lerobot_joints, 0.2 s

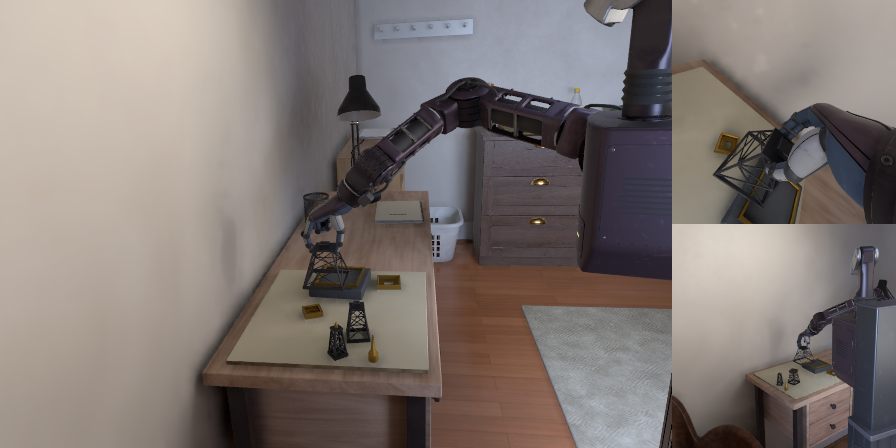R joints 106 28 -120 94 -120 43 -109, 616 -36 137, 7 2 -100, 96 26 7, 37, tips 13 14 104, 19 63 105, 6 63 105, -8 35 49, -18 34 44. Torso joints 614. Base. Camera 176 865 529, 39 -86 -32, -92 -40 -5
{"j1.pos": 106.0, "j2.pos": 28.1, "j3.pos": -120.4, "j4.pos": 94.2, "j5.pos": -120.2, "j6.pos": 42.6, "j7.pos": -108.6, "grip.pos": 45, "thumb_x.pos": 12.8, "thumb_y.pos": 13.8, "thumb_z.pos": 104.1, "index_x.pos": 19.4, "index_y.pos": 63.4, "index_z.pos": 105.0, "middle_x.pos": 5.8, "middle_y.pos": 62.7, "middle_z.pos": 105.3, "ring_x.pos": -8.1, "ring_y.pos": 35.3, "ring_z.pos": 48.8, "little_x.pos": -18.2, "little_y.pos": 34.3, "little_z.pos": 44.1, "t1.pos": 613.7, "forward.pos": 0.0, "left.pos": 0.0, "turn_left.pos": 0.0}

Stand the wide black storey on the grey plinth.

{"j1.pos": 106.6, "j2.pos": 34.7, "j3.pos": -121.7, "j4.pos": 94.1, "j5.pos": -118.3, "j6.pos": 40.1, "j7.pos": -114.0, "grip.pos": 27, "thumb_x.pos": 14.3, "thumb_y.pos": 33.4, "thumb_z.pos": 100.2, "index_x.pos": 18.6, "index_y.pos": 53.4, "index_z.pos": 103.1, "middle_x.pos": 5.1, "middle_y.pos": 52.6, "middle_z.pos": 102.3, "ring_x.pos": -9.1, "ring_y.pos": 36.3, "ring_z.pos": 46.8, "little_x.pos": -18.2, "little_y.pos": 35.3, "little_z.pos": 43.2, "t1.pos": 613.8, "forward.pos": 0.0, "left.pos": 0.1, "turn_left.pos": 0.0}
